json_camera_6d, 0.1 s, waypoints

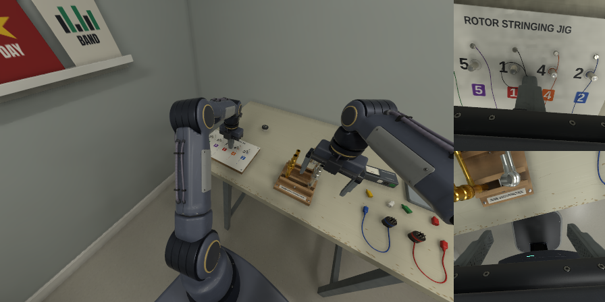R 292 89 486, 0 72 69, 73 47 -49, 110. L 21 -26 835, 0 72 69, 83 39 -40, 0. Camera 1455, 0 -72 -69
{"right": {"position": [0.292, 0.089, 0.486], "rotation": [0.684, -0.504, 0.527, 0.729, 0.473, -0.494], "gripper": 0.110}, "left": {"position": [0.021, -0.026, 0.835], "rotation": [0.556, -0.576, 0.599, 0.831, 0.386, -0.400], "gripper": 0.000}}

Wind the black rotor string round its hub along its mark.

{"right": {"position": [0.293, 0.089, 0.485], "rotation": [0.684, -0.505, 0.526, 0.729, 0.474, -0.494], "gripper": 0.110}, "left": {"position": [-0.039, 0.008, 0.799], "rotation": [0.557, -0.578, 0.597, 0.830, 0.390, -0.398], "gripper": 0.003}}
